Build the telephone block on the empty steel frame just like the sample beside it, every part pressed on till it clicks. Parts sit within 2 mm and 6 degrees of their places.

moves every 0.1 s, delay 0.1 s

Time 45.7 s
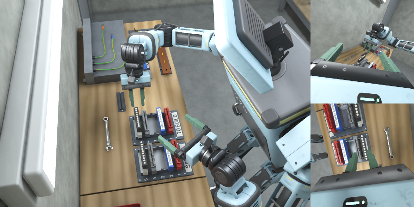C551 R484738452506592461401499483044e513719536 L514700393431507572572501569110e586757322

R503480530
R502487520
R501494509
hold
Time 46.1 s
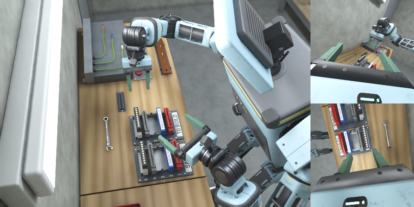C551 R485731461506592460401500483060e517715542 L514700393431508572572501569110e586757322

hold
hold
hold
hold
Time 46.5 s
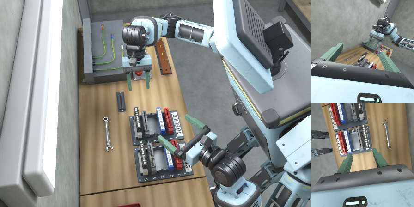C551 R485731461506592461401500483060e517715542 L514700393431508572572501569110e586757322

hold
hold
hold
hold
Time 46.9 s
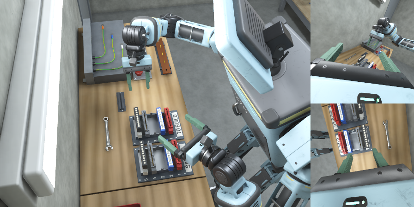C551 R485731461506592461401500483060e517715542 L514700393431508572572501569110e586757322

done
